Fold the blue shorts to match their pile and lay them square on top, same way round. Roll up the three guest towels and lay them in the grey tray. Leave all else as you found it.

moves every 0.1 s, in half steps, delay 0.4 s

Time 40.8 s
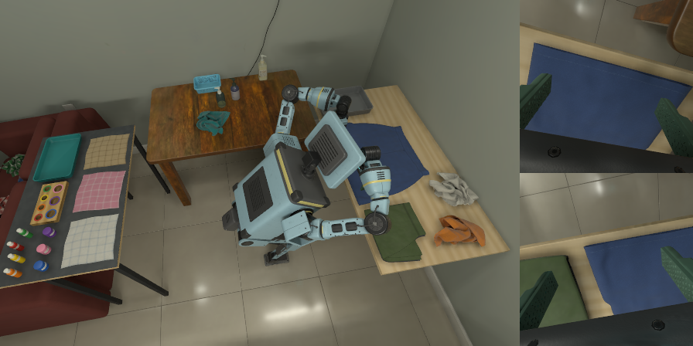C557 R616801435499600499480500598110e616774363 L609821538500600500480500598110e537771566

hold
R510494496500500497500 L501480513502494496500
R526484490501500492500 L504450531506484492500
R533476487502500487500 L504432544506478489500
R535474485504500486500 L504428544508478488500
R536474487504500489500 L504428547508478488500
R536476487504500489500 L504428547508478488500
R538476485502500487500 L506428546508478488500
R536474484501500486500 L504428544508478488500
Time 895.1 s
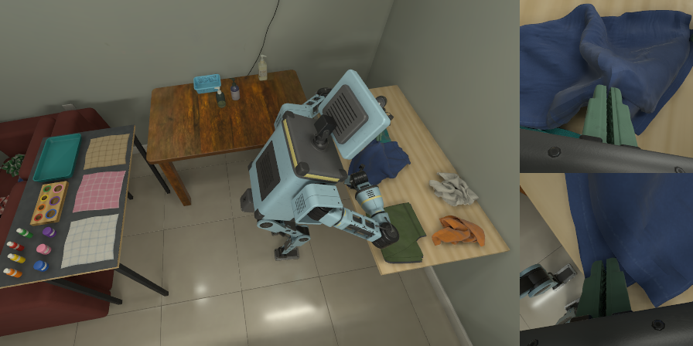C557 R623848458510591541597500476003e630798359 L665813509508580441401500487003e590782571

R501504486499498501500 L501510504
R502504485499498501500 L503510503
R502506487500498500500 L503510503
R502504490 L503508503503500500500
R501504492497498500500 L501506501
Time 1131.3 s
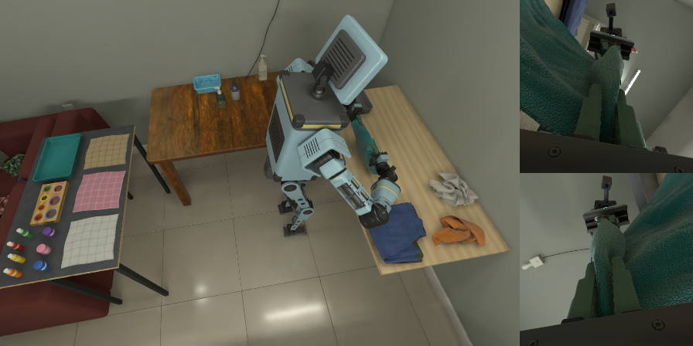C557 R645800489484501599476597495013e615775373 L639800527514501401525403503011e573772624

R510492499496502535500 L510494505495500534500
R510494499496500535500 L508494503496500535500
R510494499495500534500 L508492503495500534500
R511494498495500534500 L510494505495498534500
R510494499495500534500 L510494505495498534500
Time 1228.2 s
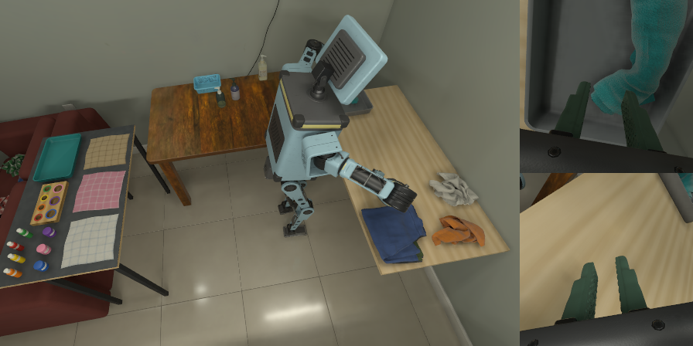C557 R640832466487554583535424555021e630740377 L646816622498600500482500598028e572743632

L528532486
L525534486
L522536489
L522538489500500497492
L519538491
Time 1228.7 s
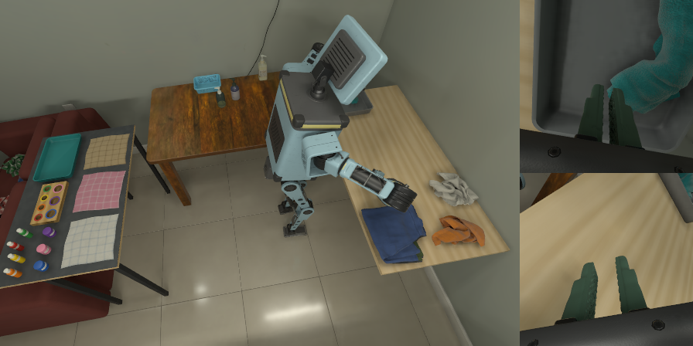C557 R640832466487554583535424555021e630740377 L654824618499600500484500599008e581746628

L514538495
L509538498
L504536499
L503532500
L503530500
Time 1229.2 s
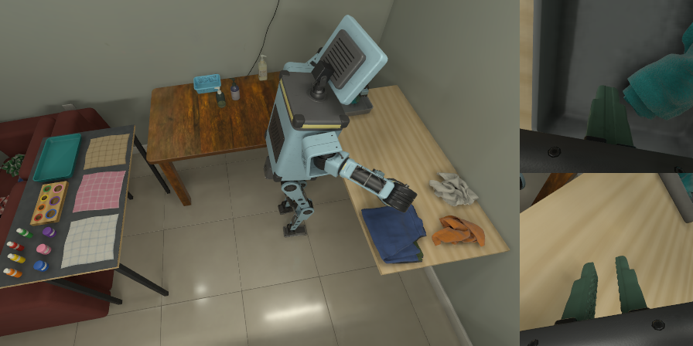C557 R640832466487554583535424555021e630740377 L660834615500600500484500599000e588751623

L501530499
L500526500
L500514500
L500504500
hold
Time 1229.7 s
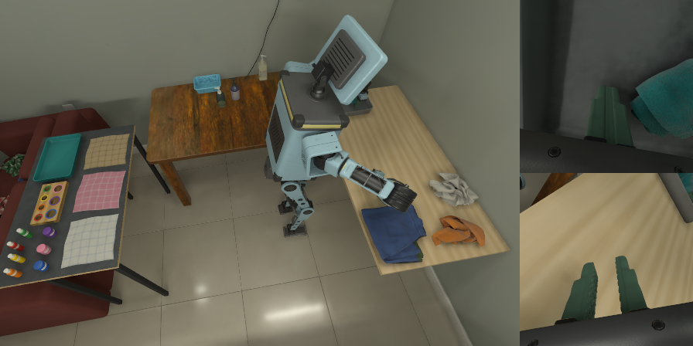C557 R640832466487554583535424555021e630740377 L661844615500600500484500599000e591756620

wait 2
L501500504500498500500
L501500510500496500500
L499500511500494500500
L499500511500494500500
L499500511500494500500
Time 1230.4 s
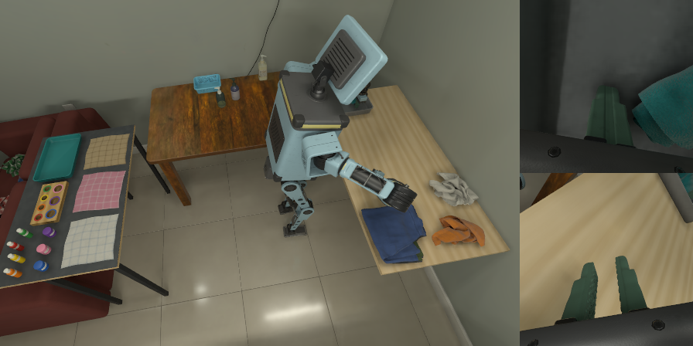C557 R640832466487554583535424555021e630740377 L661846615500600500484500599000e592758619

L502500511500494500500
L502500511500494500500
L501500510500494500500
L499500511500494500500
L501500513500494500500
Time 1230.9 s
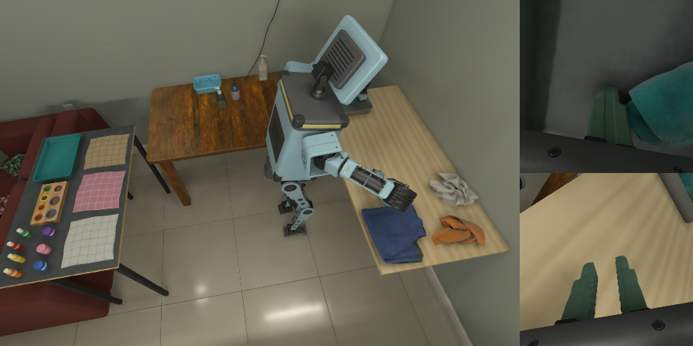C557 R640832466487554583535424555021e630740377 L661846618500600500478500598000e592758619

L501500513500494500500
L501500510500494500500
L502500511500494500500
L502500511500494500500
L501502510501494501500
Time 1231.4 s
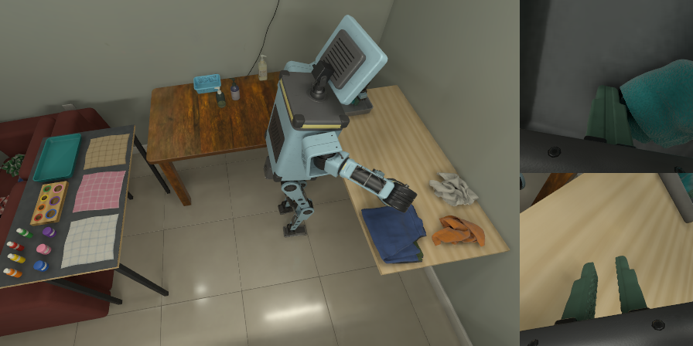C557 R640832466487554583535424555021e630740377 L662846622500600500473500596000e592758619

L502502511500494500500
L502500511500496500500
L502498511500496500500
L502500511500496500500
L504500510500496500500
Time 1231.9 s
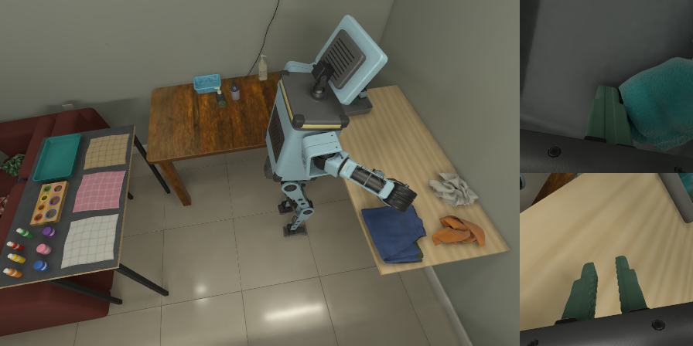C557 R640832466487554583535424555021e630740377 L662847624500600500467500594000e593759618

L504500510500496500500
L502500511500494500500
L502500511
L502500511500496500500
L504500510500496500500
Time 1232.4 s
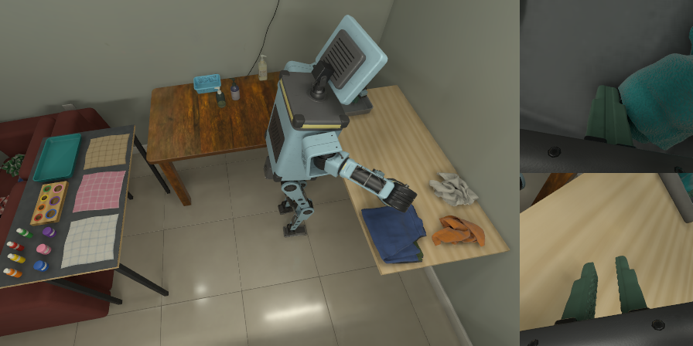C557 R640832466487554583535424555021e630740377 L663847628500600500463500593000e593759618

L504500510500496500500
L501500507500496500500
hold
hold
hold
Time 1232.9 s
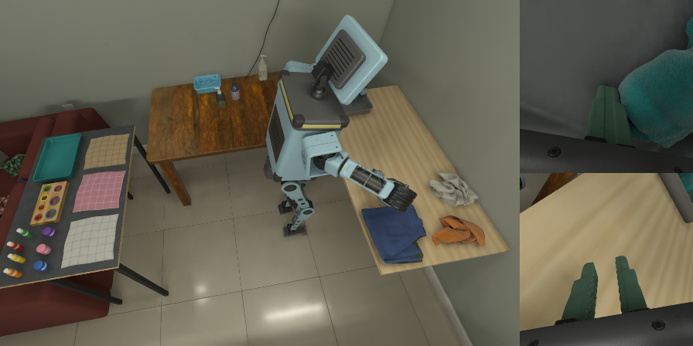C557 R640832466487554583535424555021e630740377 L664847631500600500460500591000e595760617

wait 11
L498500489
L496498477
L493496471e491486514
L490496471e488484513
L486498472
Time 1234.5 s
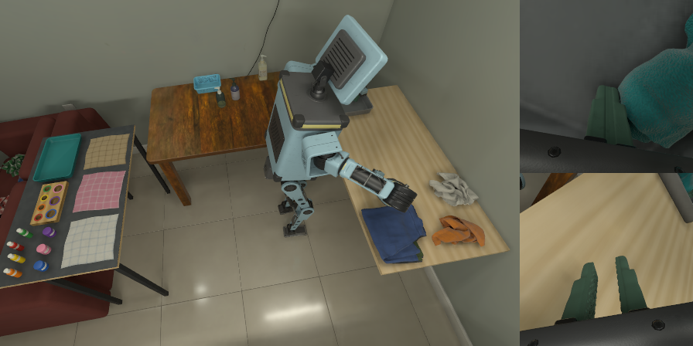C557 R640832466487554583535424555021e630740377 L664847631500600500458500591000e595760616

L484496476
L477500480500500500500
L473498481
L467496484
L463496482
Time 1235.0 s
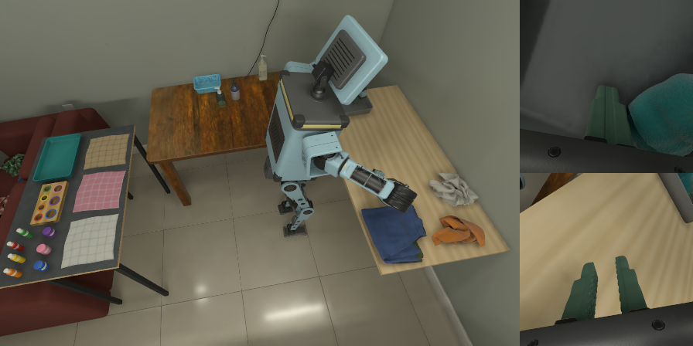C557 R641831466487554583535424555021e630740376 L661846623500600500458500591000e592757619

L459498483
L457500485
L453500486
L451498487
L453500489
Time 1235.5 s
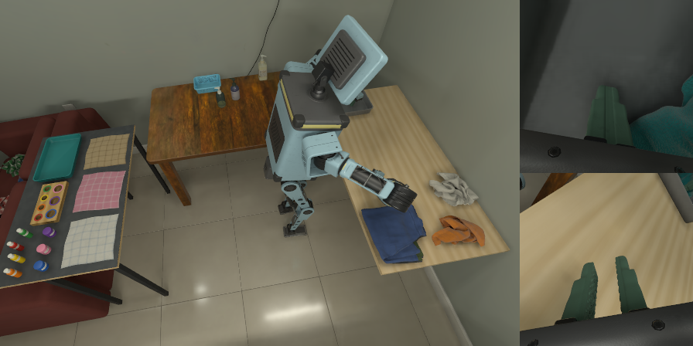C557 R640832466487554583535424555021e630740377 L652845618500600500458500591000e585755625

L455500489
L458500489
L458502489
L461504489
L462504491
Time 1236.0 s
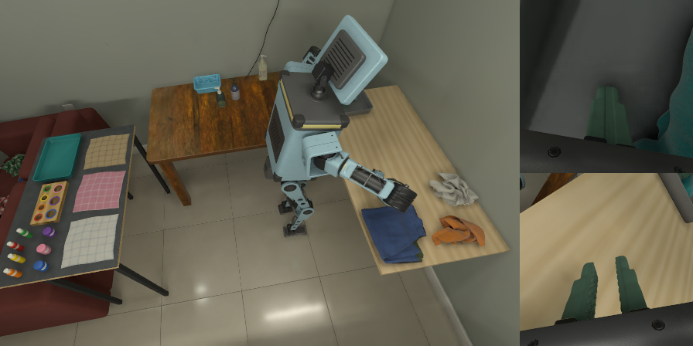C557 R640832466487554583535424555021e630740377 L639845615500600500458500591000e574753630

L464502492
L465504494
L466504495
L469504495
L473504494
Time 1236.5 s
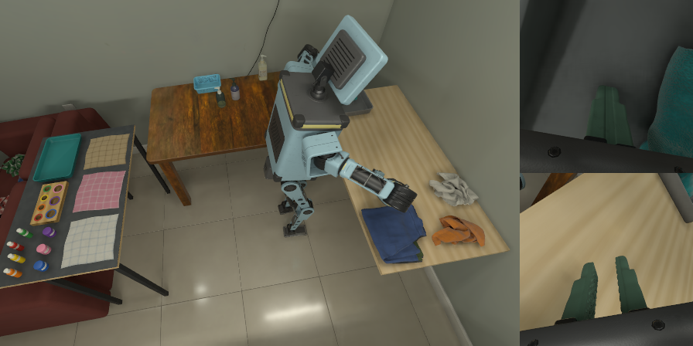C557 R640832466487554583535424555021e630740377 L628845612500600500458500591000e566751633

L476504494
L485502498
hold
hold
hold
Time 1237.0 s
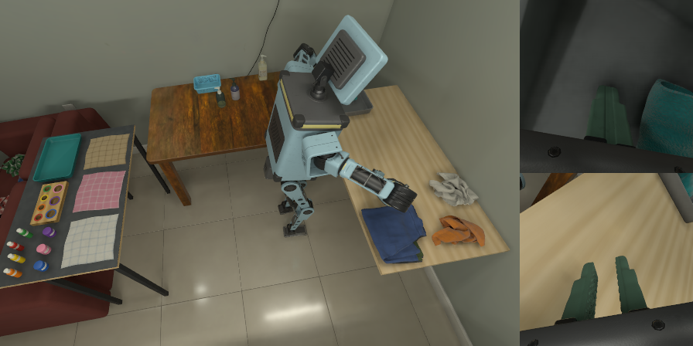C557 R640832466487554583535424555021e630740377 L620846610500600500458500591000e560750634

L500500503
L498502507
L498502510
L496500511
L496500511
L496500511
L496500511
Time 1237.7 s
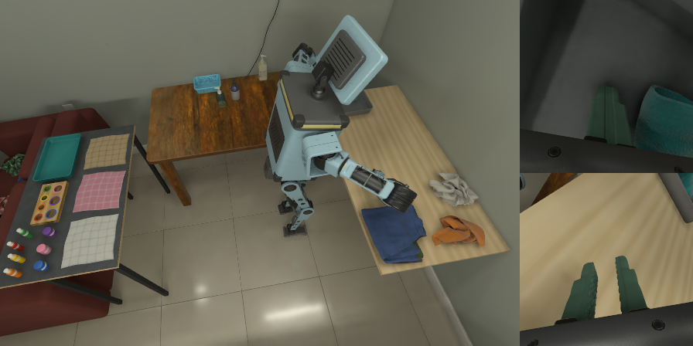C557 R640832466487554583535424555021e630740377 L618846610500600500458500591000e558750634

L496500511
L498500510
L498500510
L496500511
L494500511
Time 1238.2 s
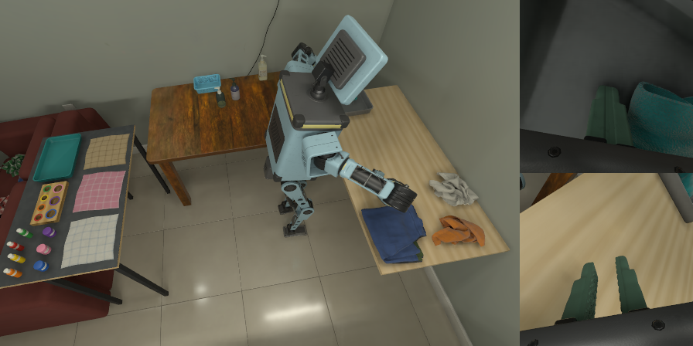C557 R640832466487554583535424555021e630740377 L617846614500600500458500591000e556749635

L495500510
L495500510
L496500511
L496500511
L495500510
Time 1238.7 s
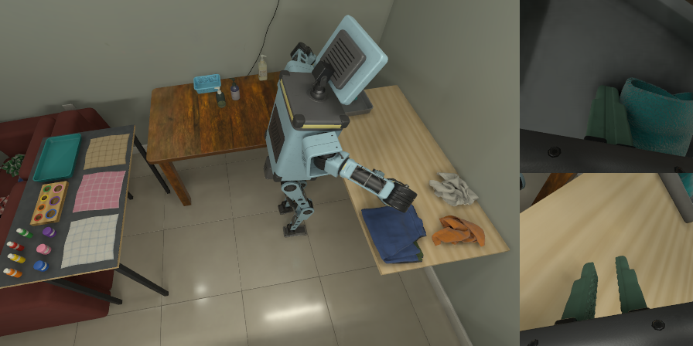C557 R640832466487554583535424555021e630740377 L616847616500600500458500591000e555749635

L494500511
L494500511
L496500511
L496500511
L495502510
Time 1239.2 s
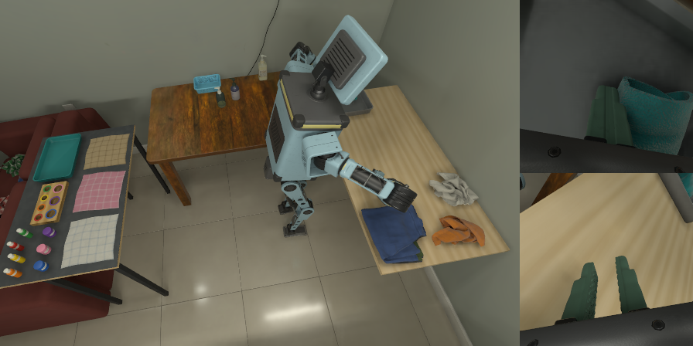C557 R640832466487554583535424555021e630740377 L615847619500600500458500591000e553748635

L495502510
L495500510
L495500507
hold
L500500500
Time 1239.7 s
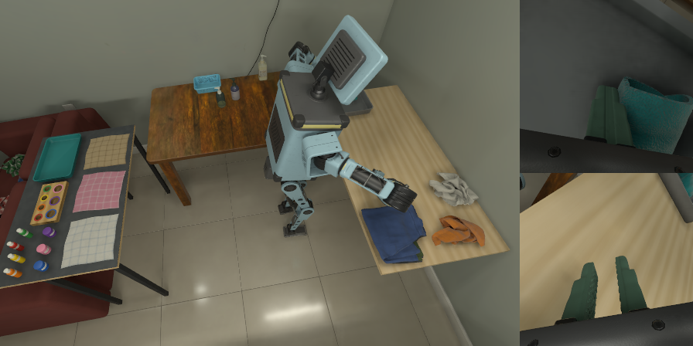C557 R640832466487554583535424555021e630740377 L614847622500600500458500591000e552748635

hold
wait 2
L502492493
L502482485
L504476480
L504474483
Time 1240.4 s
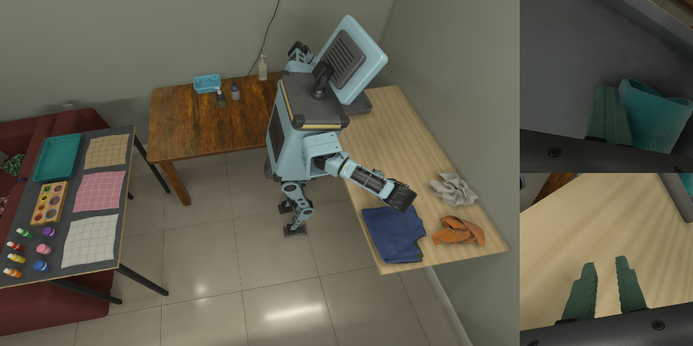C557 R640832466487554583535424555021e630740377 L613847624500600500458500591000e551748635

L505470488
L506464489
L508460491
L506458492
L507456493
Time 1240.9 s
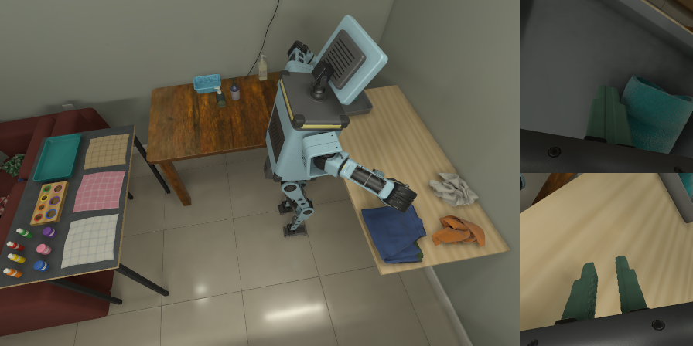C557 R640832466487554583535424555021e630740377 L614842620500600500458500591000e550747636

L507454493500500500510
L507456493
L509456492500500500513
L509456492
L507458493500500500509
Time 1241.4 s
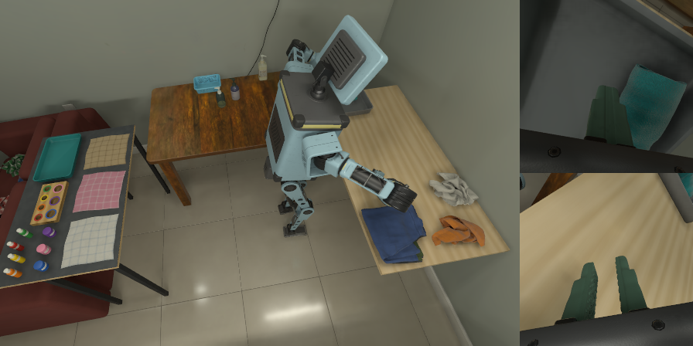C557 R640832466487554583535424555021e630740377 L616829617500600500458500591000e547744636

L506460492
L507462493500500500508
L506466495
L506468495500500500507
L506470495
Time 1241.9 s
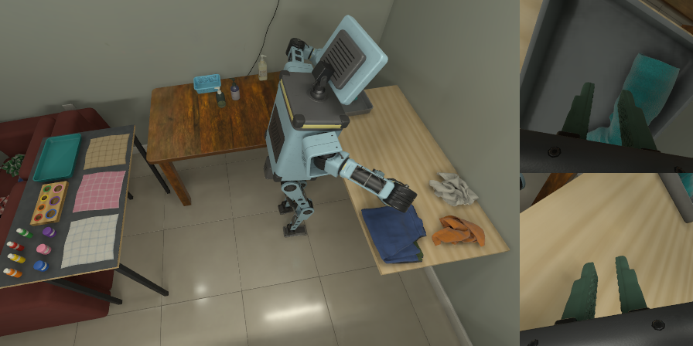C557 R640832466487554583535424555021e630740377 L618818616500600500458500591030e547742636

L504474496
L501486499
hold
hold
R503492500500490482500 L509496492498484504500
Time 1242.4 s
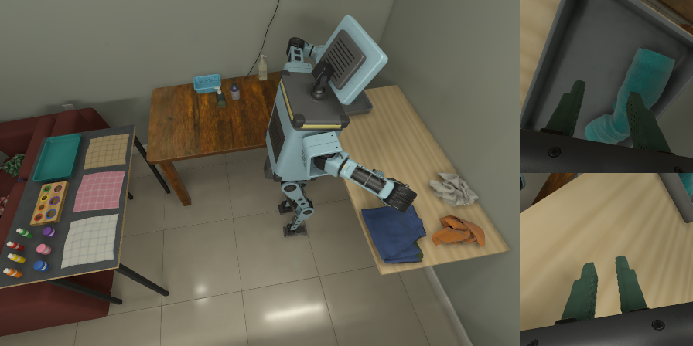C557 R640832466487554583535424555021e630740377 L620809614500600500458500591045e547741636

R503484500502480463503 L518492481495470507500e531498499
R503482500504476459500 L521490479494466508500e536494498
R503482500503476458505 L521490479495464507500
R504480502503476455500 L523490477495464507500
R505478503503474452500 L524490476493462507500
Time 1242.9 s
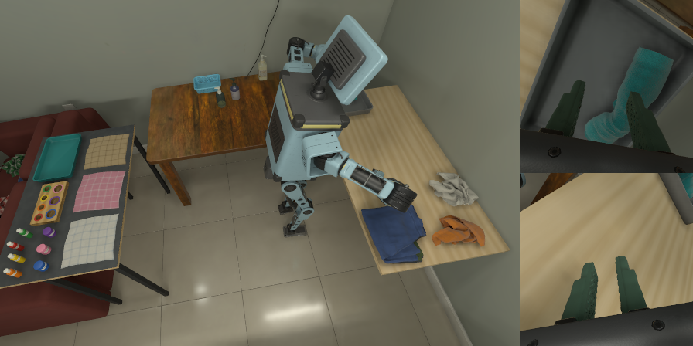C557 R641830466488555582525421557021e629739375 L621806612498600499451500587045e550741636

R507478502503474452500 L526490475493462507500
R507476502502474451504 L524488473493460507503
R508478501500472449500 L526488472491460505500
R510476502501472446500 L527488471490458504500
R511476504499472445500 L527490471488458505500
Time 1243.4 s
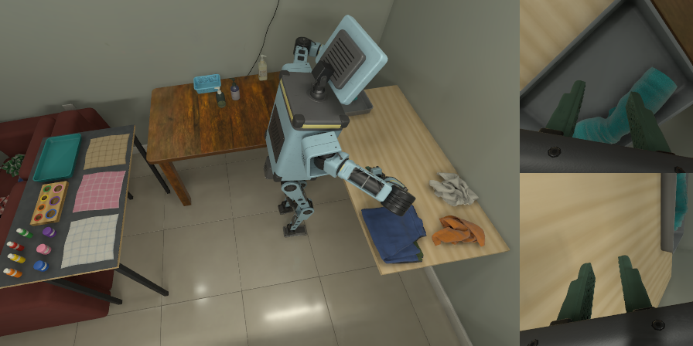C557 R642826466492557582481418555027e626738372 L627804607493600493426500568045e558740635

R511476504496470445504 L527490471488458505500
R514476504495470443500 L530490468489458502500
R514476504494470442503 L530490468487458501500
R515476502492470440500 L529490466487458501500e513494497
R520474504492470440500 L529490466489458499503
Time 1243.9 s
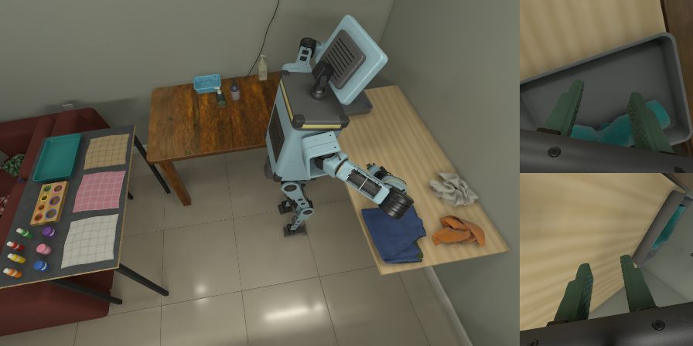C557 R644819467499558581431441542031e622736368 L634801599493598481406500534048e565741634

R522474504490472440500 L532490464487460498500
R521476506488474444504 L529492466487464498500
R515482505490480461500 L520494477492474499500
R510490502494490478500 L511496488496486498500
R507494502497494487500 L508498491497492497500
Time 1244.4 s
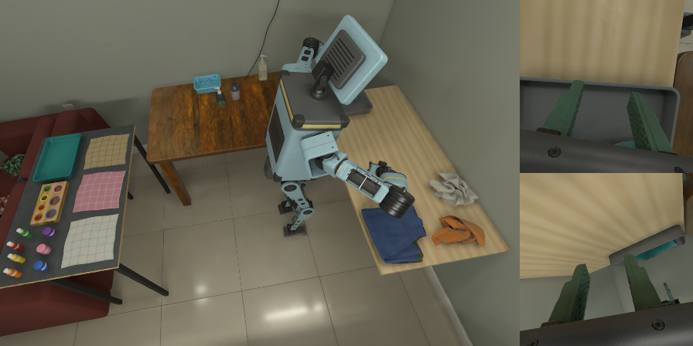C557 R649812468509561579402492518038e621731367 L642798590502595469400500494049e569740633

R504496502498494489500 L506498492497492500500
R507496502498494489500 L506498492497492500500
R507494502496496490500e501494501 L506498492499492499500
R506494500495496488500 L506498492499492499500
R506494500494494487500e499494499 L507498493496492498500
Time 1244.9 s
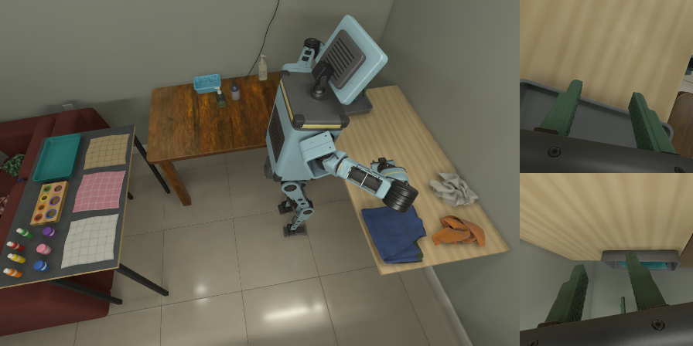C557 R653808469517562577403525501042e623725370 L647796584510593463404500473051e570741632

R506494500497494487500 L506498495496494498500
R510490502493490480503 L509498489496488498500
R520482504484480461500 L520494474493476495500
R528478507478474448500 L528494465490466495503
R534478508475474445500e509476516 L529492461489464494500
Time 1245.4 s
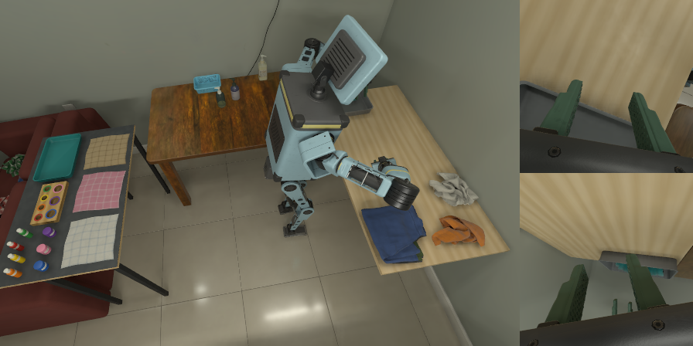C557 R654807469520562575407535496042e623723371 L649796582514591462406500465051e571741632

R535478506474474446503e509478519 L531492459488466492500
R532480506472474450500e513474526 L531494459489466491500
R534482508470474451500e514474528 L529494461491466492500
R532486506469474453500e514478528 L528496462491468492500
R534482508469476456503e512474529 L529492464492470491500
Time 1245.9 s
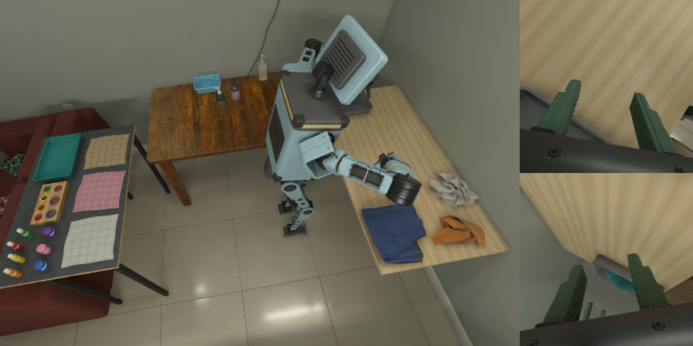C557 R661802471532564570433567469048e625718375 L656794574528587460419500442054e573742632

R531488508467476460500e515476535 L528496465494472490500
R532488509467476463500e513474533 L529496464494472490500
R534490508467478465500e515478538 L529498466495474491500
R534490508468480467500e513478539 L530498468496476493500e535504482
R531490508467480468500e513478539 L528498468496476493500e537504481
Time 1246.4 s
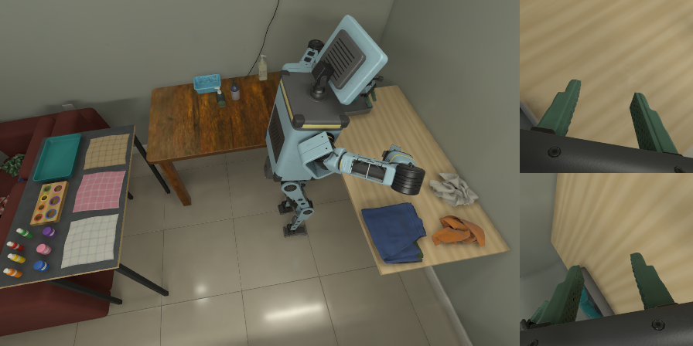C557 R669797472544566561473575439051e628712381 L663793564545582464438499422054e577742630

R531490508468480472503e510480539 L527498471496478493500
R531496508468482475500e512482540 L526502472496480493500
R532490509469482477500e509482540 L527496473496482493500
R531496508469484480500e510488539 L526502475499482496500
R529494509470486481500e509486540 L527500476499484496500
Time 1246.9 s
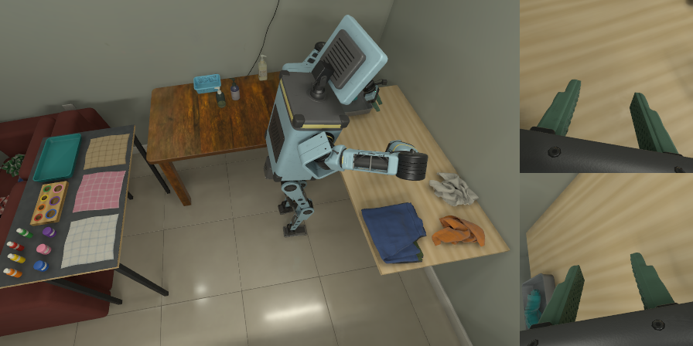C557 R678794475554567551512554416051e631705391 L671792555559576473459500409054e586744626

R529496509471486483500e508486539 L524500476499486496500
R526496509474486486500e506490534 L522500480499486496500
R525496507475486487500e505492533 L522500480500488494500
R521500506478490490500e505496527 L517502483499490496500
R513498502e502498514 L510496491
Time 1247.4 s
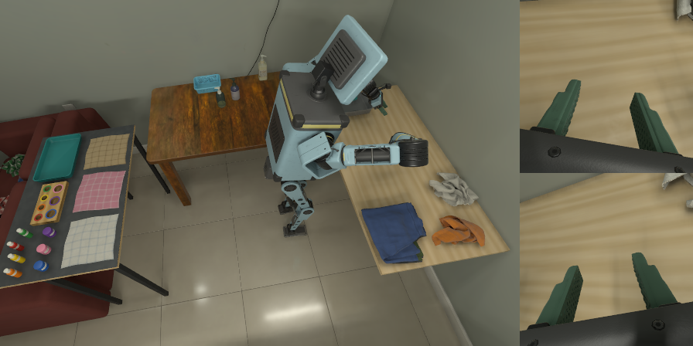C557 R687793477561569540535522409054e634701403 L679792547567572482475500403054e596747619

L501500499
R500500500500500500500
hold
hold
B501497500
